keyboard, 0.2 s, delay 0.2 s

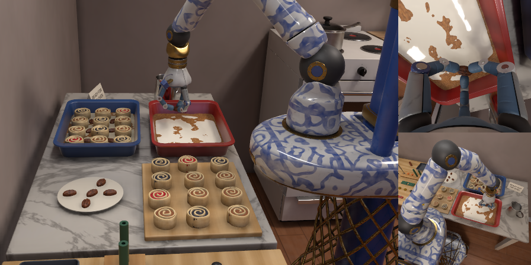R -46 570 1423, 1 100 0, -60 0 80, 19, tips 0 -19 132, 14 8 133, -15 8 132. Base. Camera 631, 2 41 91, 100 -5 0

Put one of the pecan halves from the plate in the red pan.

> f19 x14
